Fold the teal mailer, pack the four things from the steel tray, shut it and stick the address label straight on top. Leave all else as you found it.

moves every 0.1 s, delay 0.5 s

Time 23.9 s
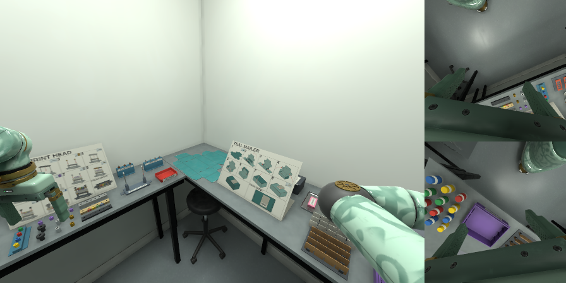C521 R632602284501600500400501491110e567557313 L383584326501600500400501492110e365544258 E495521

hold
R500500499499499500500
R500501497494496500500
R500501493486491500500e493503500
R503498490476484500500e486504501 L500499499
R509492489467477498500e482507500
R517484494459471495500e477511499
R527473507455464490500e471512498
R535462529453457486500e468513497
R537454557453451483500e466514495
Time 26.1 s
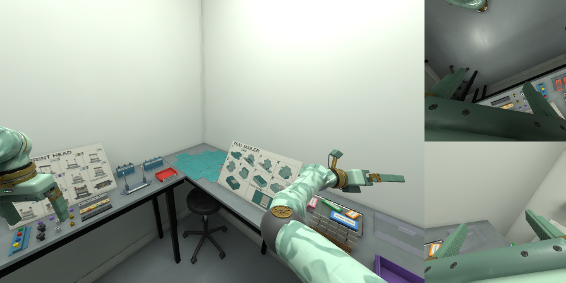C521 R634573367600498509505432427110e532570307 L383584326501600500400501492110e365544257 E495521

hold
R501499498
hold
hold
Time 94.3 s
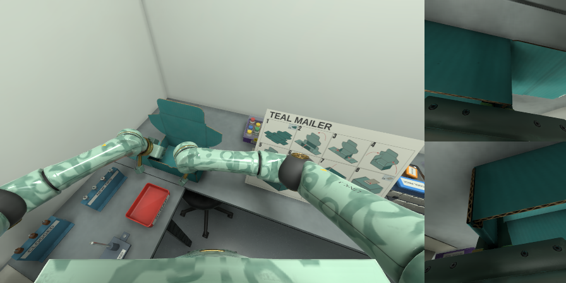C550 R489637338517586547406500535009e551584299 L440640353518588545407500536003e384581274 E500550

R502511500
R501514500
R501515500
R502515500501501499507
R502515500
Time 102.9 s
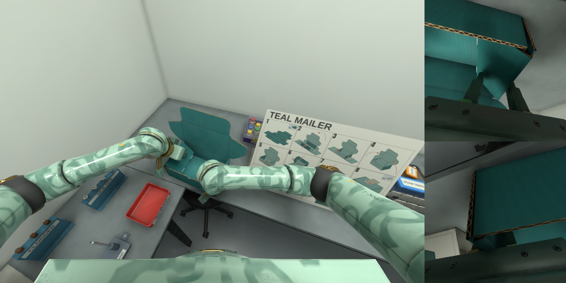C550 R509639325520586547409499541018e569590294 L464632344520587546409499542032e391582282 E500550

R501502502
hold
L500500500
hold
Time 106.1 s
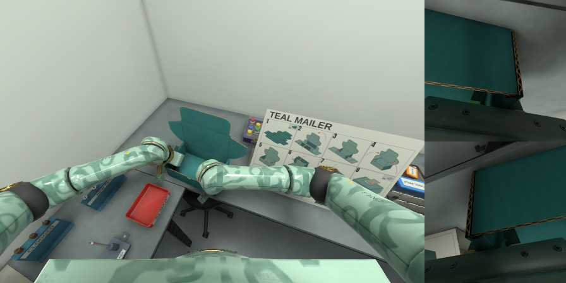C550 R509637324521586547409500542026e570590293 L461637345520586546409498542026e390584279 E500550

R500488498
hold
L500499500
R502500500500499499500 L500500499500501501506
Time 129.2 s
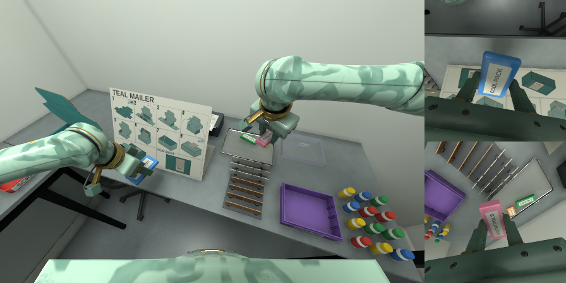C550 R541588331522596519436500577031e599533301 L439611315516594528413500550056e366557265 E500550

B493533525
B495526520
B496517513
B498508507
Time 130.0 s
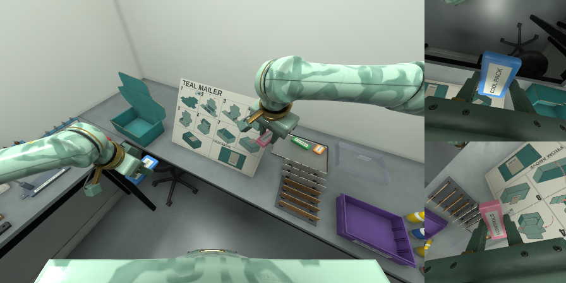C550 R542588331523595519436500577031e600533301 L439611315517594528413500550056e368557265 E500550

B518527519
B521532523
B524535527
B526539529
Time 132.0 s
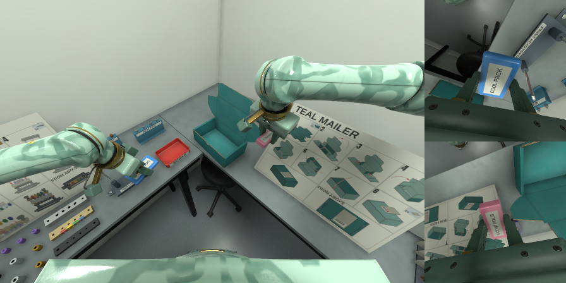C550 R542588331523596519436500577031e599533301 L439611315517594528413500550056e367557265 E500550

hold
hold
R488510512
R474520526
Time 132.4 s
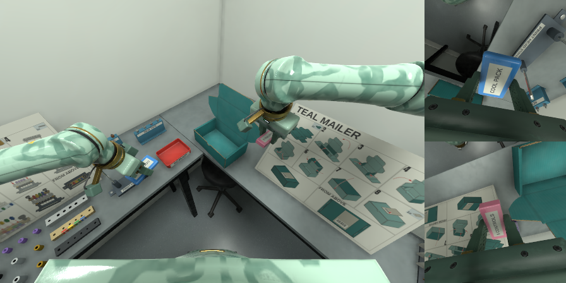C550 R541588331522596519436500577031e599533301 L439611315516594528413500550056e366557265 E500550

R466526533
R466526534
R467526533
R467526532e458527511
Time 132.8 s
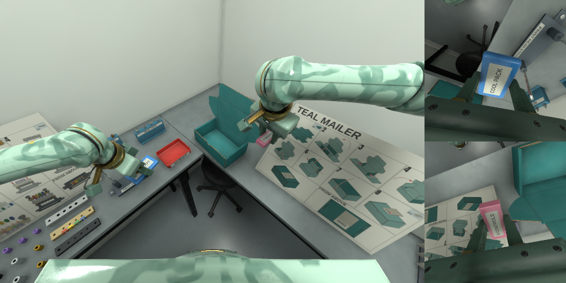C550 R540589333522596519436500577031e597534302 L439611315516594529413500550056e366557265 E500550

R466526533
R467527533
R468528532
R470531530501500501500
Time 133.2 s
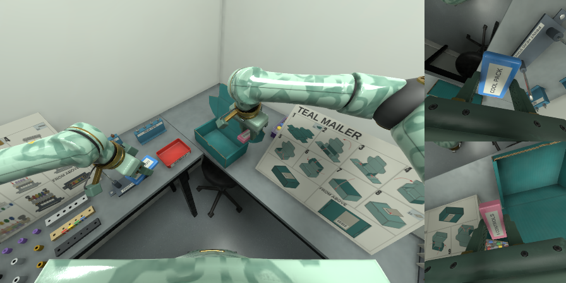C550 R526600346523596518436501577031e581543309 L439611315516595528413500550056e367557265 E500550

R476538524
R483544516
R491544508501499500500
R497540503
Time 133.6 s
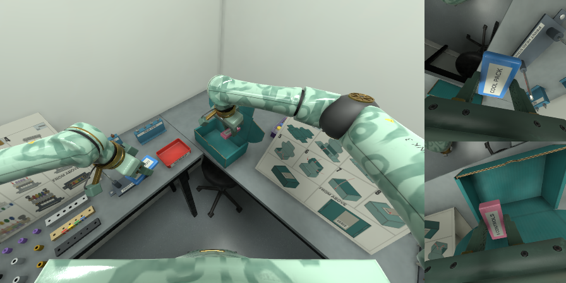C550 R513612360523596518436501577031e561553312 L439611315516595528413500550056e367557265 E500550

R499533500
R500526499
R500517500
R500511499
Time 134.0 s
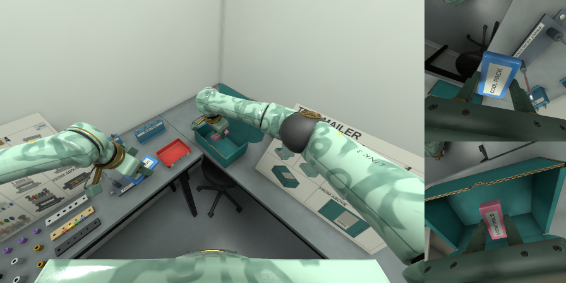C550 R505630368523596518436501577031e544562308 L439611315516594528413500550056e367557265 E500550

R500504500
hold
hold
R500504499499500500510
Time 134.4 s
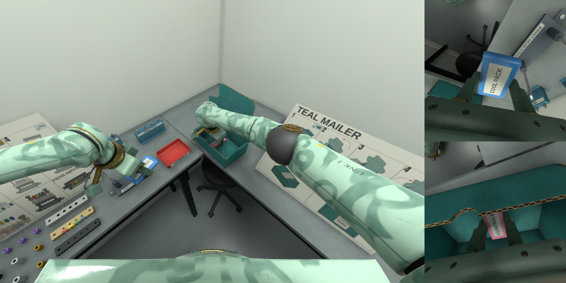C550 R505640368523596519436500577031e539567305 L439611315516594528413500550056e367557265 E500550

R501504499499500500506
hold
hold
R501501499
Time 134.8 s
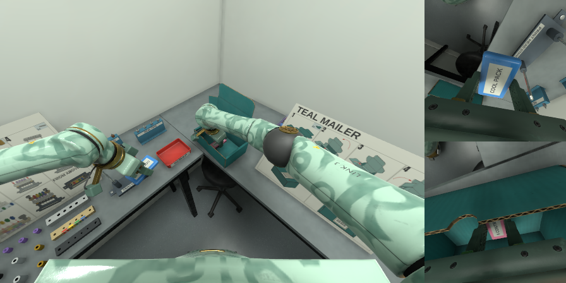C550 R505640368523595519436500576032e538567305 L439611315516594528413500550056e367557265 E500550

R501482499
R501461499 L503499502
R505450496500496500500e531477514 L519500509500502500500
R510456491498491500500 L535502517500505500500
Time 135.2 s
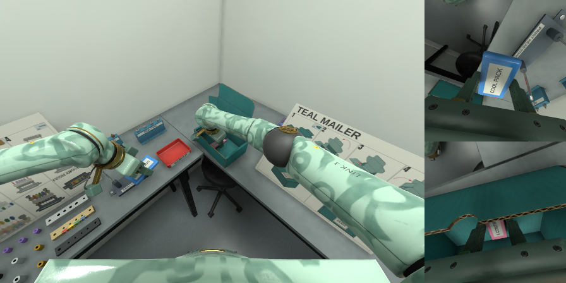C550 R505640368523596519436500576038e538567305 L439611315516594528413500550056e367557265 E500550

R516468485497486499500 L545502523500506500500
R520479481496484499500 L547502525500506500500
R523487477496482499500 L547502524500506500500
R524492475496482500500 L547502523500506500500
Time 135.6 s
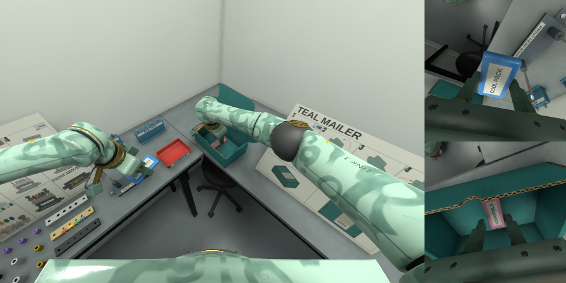C550 R505628367522596519434500575037e546562309 L442611317517594528414500551056e369559268 E500550

R524495474497482500500 L547502523501506500500
R524496475497482499500 L547502524501506500500
R525495475497482499500 L547502524501506500500
R525495475497482499500 L547502524500506500500
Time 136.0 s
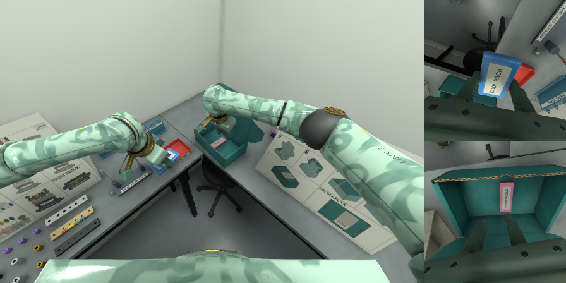C550 R514618359518596520417504556037e563558310 L463612328519595525419500559056e383566285 E500550

R525496474497482499500 L547502524501506499500
R524496474497482499500 L547502524501506499500
R524496474498482499500 L546502524501506500500
R524496475498482498500 L545502524501506500500
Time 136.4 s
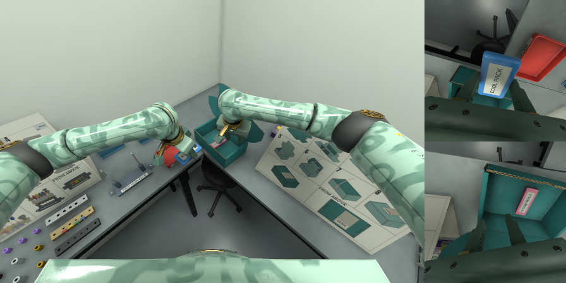C550 R522616350514597520407506536037e580558307 L480614337520595524424500565056e402568298 E500550

R525496475498482498500 L544502523501506499500
R525496474498482499500 L539502520501505499500
R524496474499482499500 L524501512
R523496475499482499500
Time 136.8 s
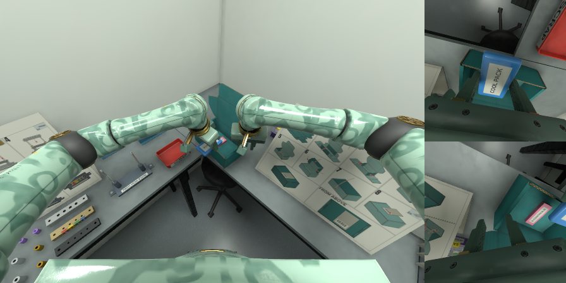C550 R532615340510597520401507511037e594558301 L500615347522595522430500572056e422569305 E500550

R523495475499482499500 L499499501
R523496475499483499500
R524496475500483499500
R522497477500483499500
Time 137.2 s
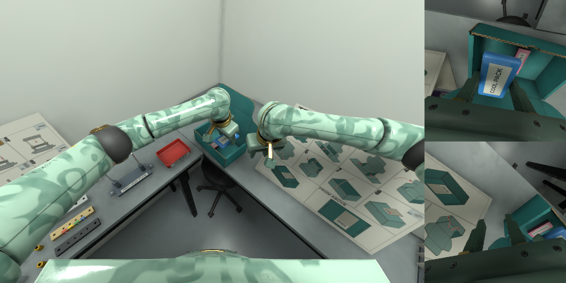C550 R542613329506598521402509484037e606557292 L515616355524595521435500576056e439568307 E500550

R514497485500489499500
L499499500500501500500
R500500499
L499499500500500500500
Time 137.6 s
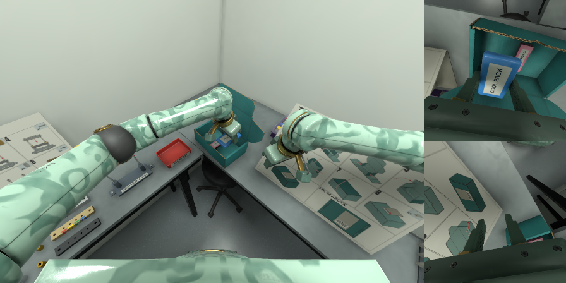C550 R552612319501598521409510460037e618556281 L515616355525595521435500576056e439568307 E500550

L500499499
hold
hold
hold
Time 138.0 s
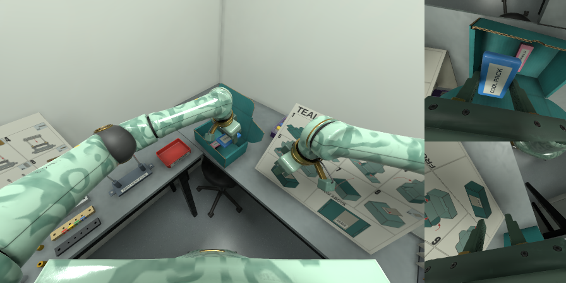C550 R556611315500598521413511451037e622555275 L515616355525595521436500577056e439568307 E500550

R499500500 L500499500
R499500500 L500499501
hold
hold
hold
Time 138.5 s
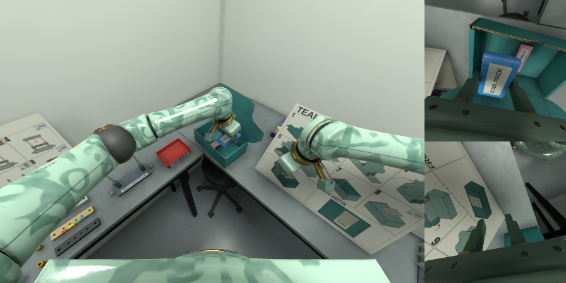C550 R556611315500598521413511451037e622555275 L515616355525595521436500577056e439568307 E500550

L499520500
L498539501
L498546500
L499539500
L500532499
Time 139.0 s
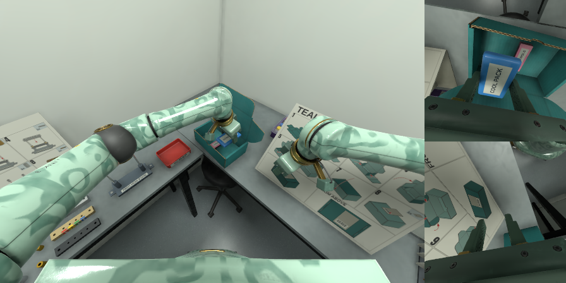C550 R555611315500598521413511451037e622555276 L515616356525595521436500577056e439568307 E500550

L500525499
L499518499
L499510499
L500504499
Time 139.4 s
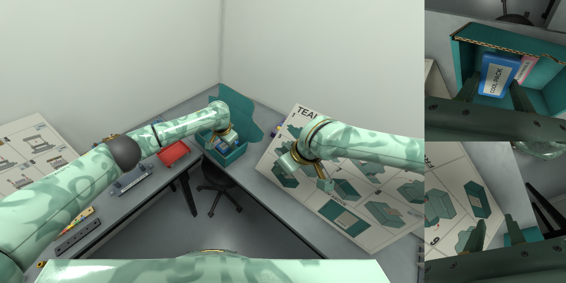C550 R555611315500598521413511451037e622555276 L515632356525595521436500576056e441575304 E500550

L500503499
hold
hold
L500503499500500501510
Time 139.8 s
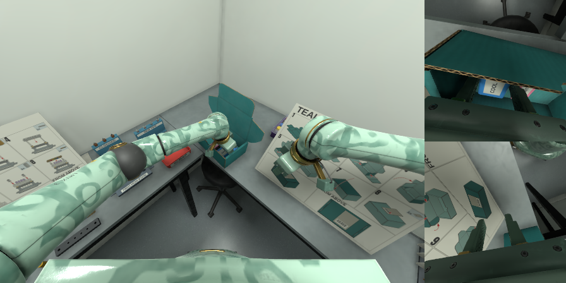C550 R555611315500598521413511451037e622555276 L515640356525594521436500576056e443578302 E500550

L500503499500500501507
hold
hold
R500491500 L500492499
R499476501 L500472499
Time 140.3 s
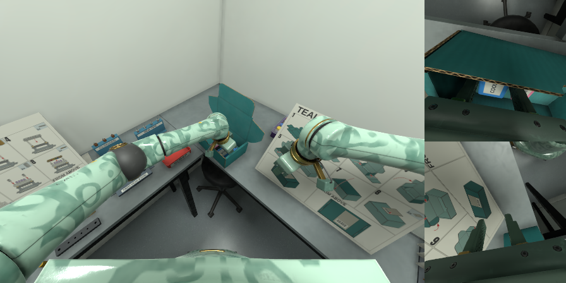C550 R555611315500598521413511451037e622555276 L515640357525594521436500576062e443578302 E500550

R499472500 L499455501501502500500
R499484499 L496452502501505502500
L492457503500509504496
L489462505499513505500
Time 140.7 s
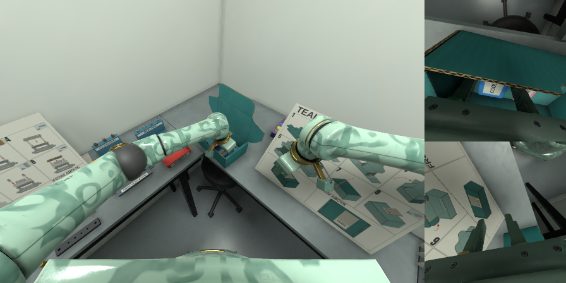C550 R555610315500598521413511451037e622554276 L515639356525595521436500577063e443578302 E500550

L485467507499515506497
L482469508500515506500
L481471509500516505497
L480471510500516505500
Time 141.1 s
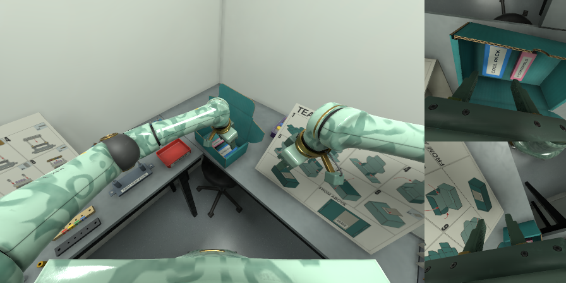C550 R555603316500598521413511451037e622551277 L513621357524595520441498581058e440570306 E500550

R500499500 L479472510499516505497
L479472510499516505500
L479472510499516505497
L479472510499516505500
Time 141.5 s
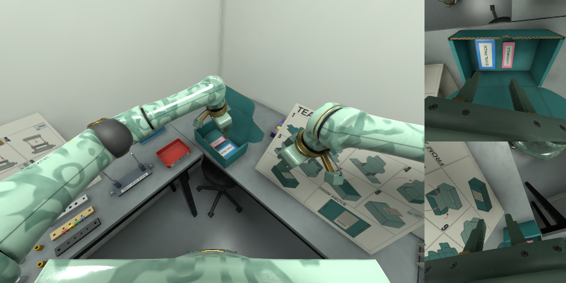C550 R555603316500598521413511451037e622551277 L506608360520597515461494592052e437562309 E500550

L479472509499516504500
L479472509499516504500
L479472510498515504500
L479472510498516504500
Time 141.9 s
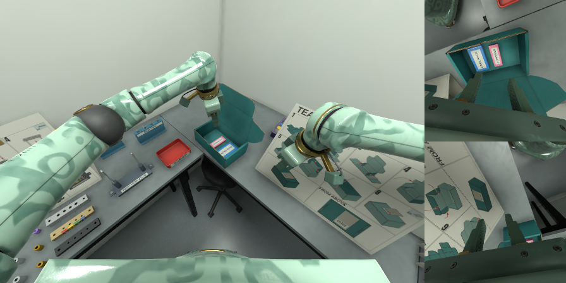C550 R555603316500598521413511451037e622551277 L497596365516598510484493598046e435554311 E500550

L480472509498516504497
L479472509498516504500
L479472510498516503500
L479472510498516503500
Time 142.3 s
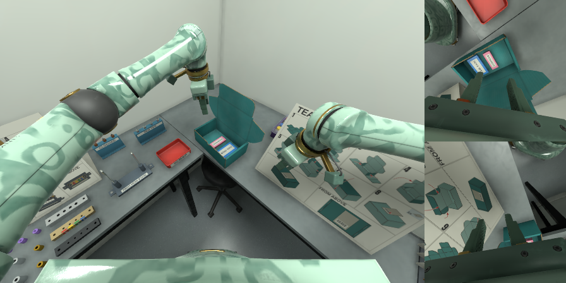C550 R555603316500598521413511451037e622551277 L488583369512599504510495599046e436546312 E500550

L484478507499513502500
L492489503
hold
L500500500
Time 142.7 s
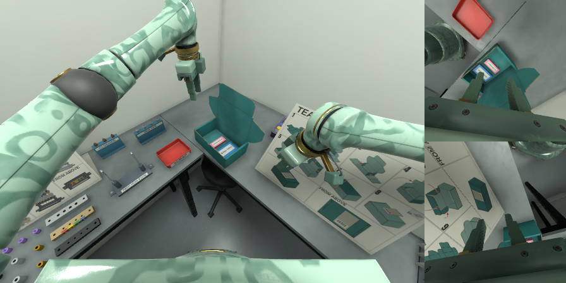C550 R555603316500598521413511451037e622551277 L479571374508600498534499594043e441536313 E500550

hold
B499499499
B497495496
B494489492
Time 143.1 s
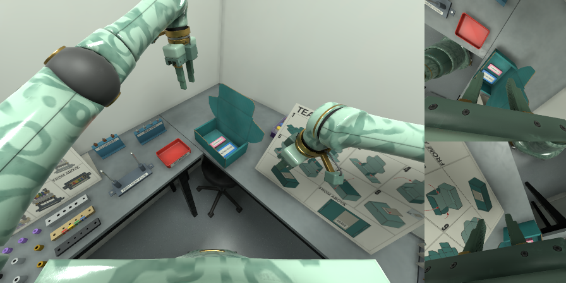C550 R555603316500598521413511451037e622551277 L476567375507600497542500591043e445531312 E500550

B490484487
B486478483
B483474479
B481469476
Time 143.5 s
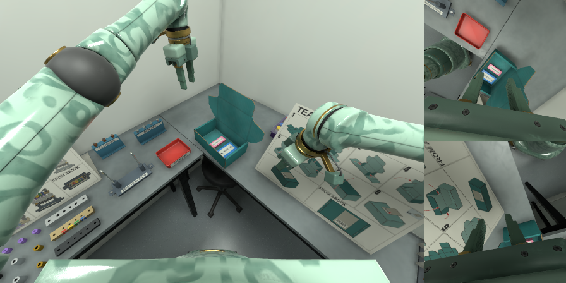C550 R555603316500598521413511451037e622551277 L476567375507600497542500591043e445531312 E500550

B479466473
B477463470
B475461468
B473459467
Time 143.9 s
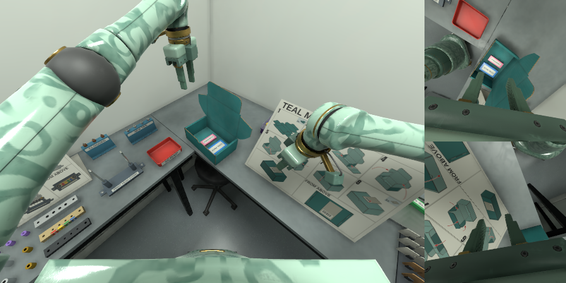C550 R555603316500598521413511451037e622551277 L476567375507600497542500591043e445531312 E500550

B473458467
B473458467
B474460468
B475462469
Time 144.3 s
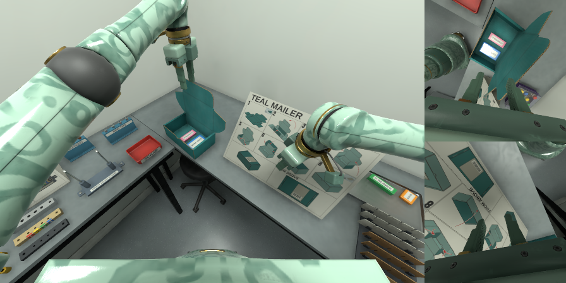C550 R555603316500598521413511451037e622551277 L476567375506600497542500591043e445531312 E500550

B477464471
B479466473
B482470476
B485475480
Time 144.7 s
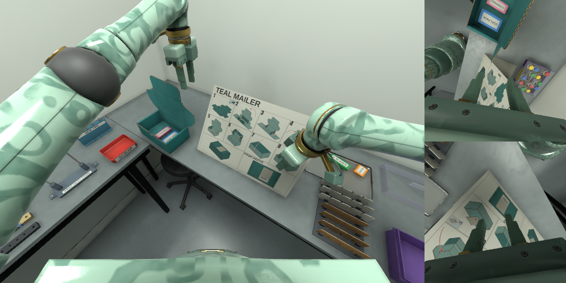C550 R555603316500598521413511451037e619551279 L476567375506600497542500591043e442531312 E500550

B488480484
B491485488
B494491493
B498496497
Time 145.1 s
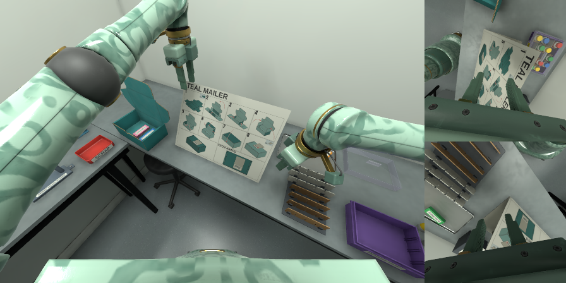C550 R555603316500598521413510451037e620551279 L476567375506600497542500591043e442531312 E500550

B501494495
B503485488
B504473479
B505463470
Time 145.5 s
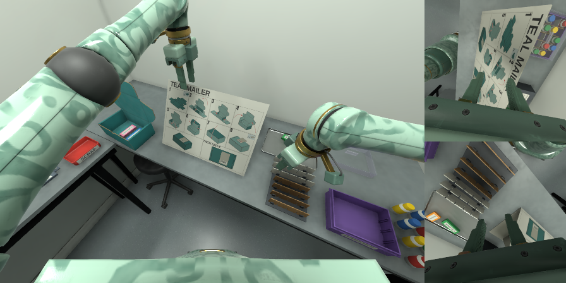C550 R555603316500598521413511451037e622551277 L476567375506600498542500591043e445531312 E500550

B506455463
B507448459
B508444456
R501500499 B508441453
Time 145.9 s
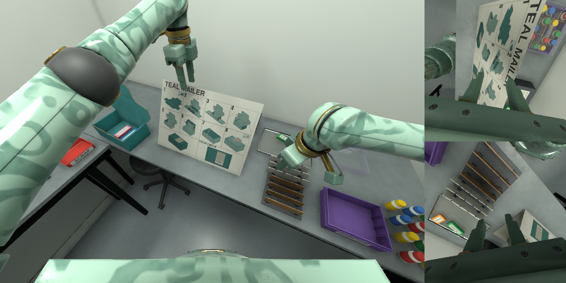C550 R556603316501598521413511451037e624551277 L476567375507600497542499591043e446531312 E500550

B508441452
B508443455
B507448458
L498499499500500500500 B506454463
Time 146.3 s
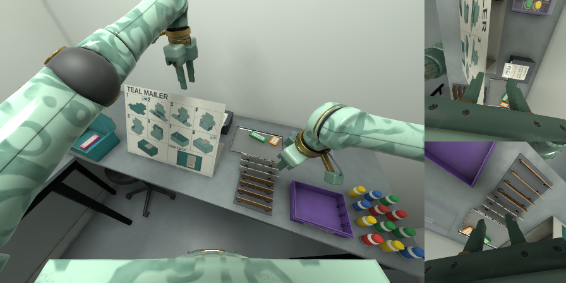C550 R555603316500598521413511451037e619551278 L476567375507600497542500591043e441531310 E500550

L498499499 B506461469
B505470477
B503481485
hold
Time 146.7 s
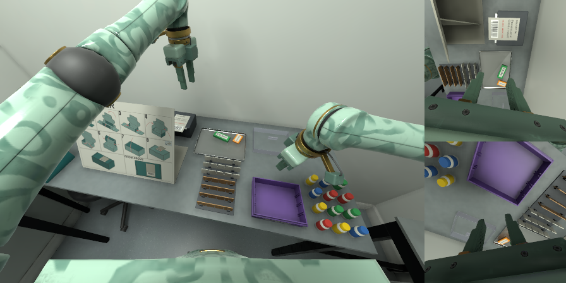C550 R555603315500598521413510451037e622551277 L476567375506600497542500591043e445531312 E500550

hold
hold
hold
hold
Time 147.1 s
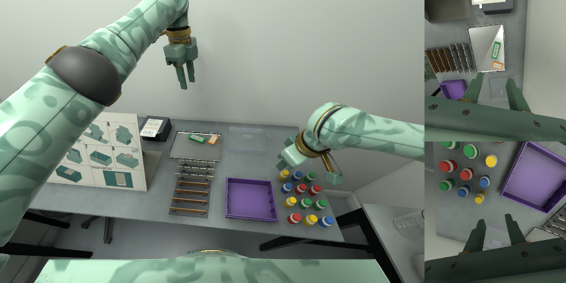C550 R555603315500598521413510451037e621551277 L476567375506600497542500591043e444530311 E500550

hold
hold
hold
hold
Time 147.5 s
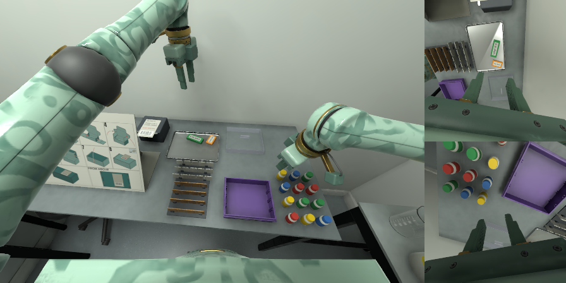C550 R555603316500598521413511451037e623551277 L476567375506600497542500591043e446530312 E500550

hold
L500500499
R500505500e500505501 L500506500e501510502
R500514500e501512502 L500514500e500524504
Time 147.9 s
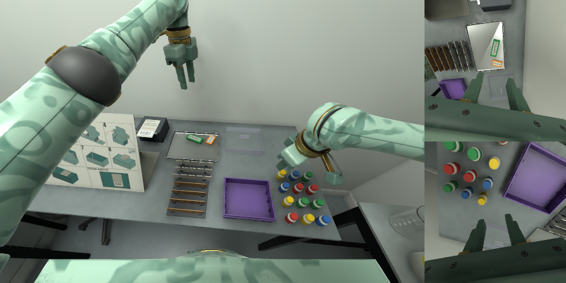C550 R555603316500598521413511451037e622551277 L476567375506600497542500591043e446530312 E500550

R500520500e501518503 L500521500e498533506
R500518500e501518503 L499519501e496530506
R500512499e501513503 L499512499e496521505
L500503498
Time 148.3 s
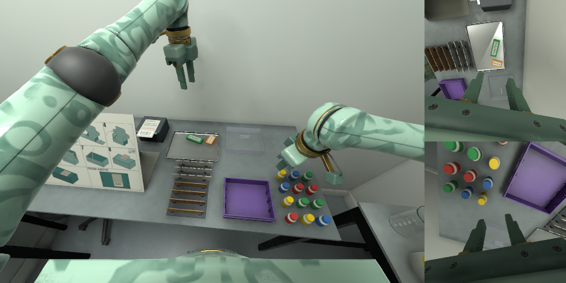C550 R555603316500598521413511451037e622551277 L476567375506600498542500591043e445531312 E500550

hold
R500499499
hold
hold
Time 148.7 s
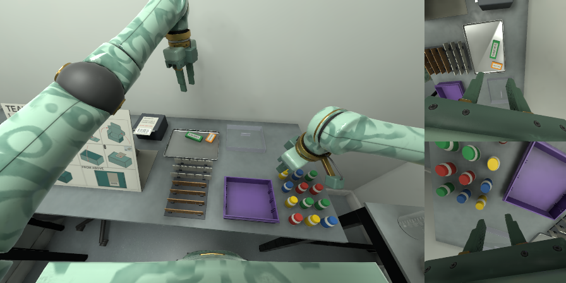C550 R555604313500598521413511451037e623550275 L476568373506600497542500591043e444536312 E500550

L500503499500493501500
L500507499500486502500
L500509499500482502500
L500509499500482502500
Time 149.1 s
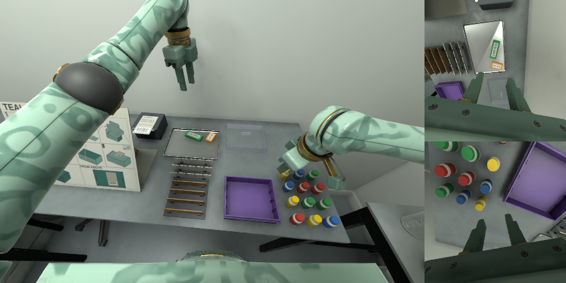C550 R555603313500598521413511451037e623550276 L476567373506600497542500591043e444536312 E500550

L499508499500482502500
L499508499501482502500
L500509499501482502500
L500509499501482502500
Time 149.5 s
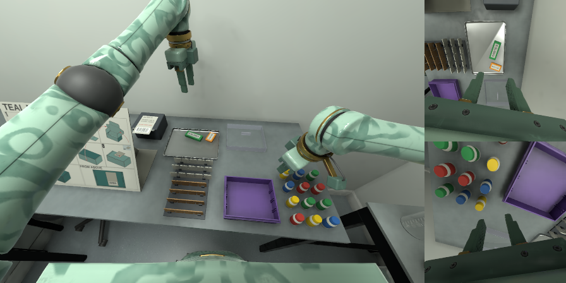C550 R555603313500598521413511451037e623550276 L476570373504600498526501596043e443538312 E500550

L500508500501482502500
L500508500501482502500
L500509499501482502500
L500509499501482501500
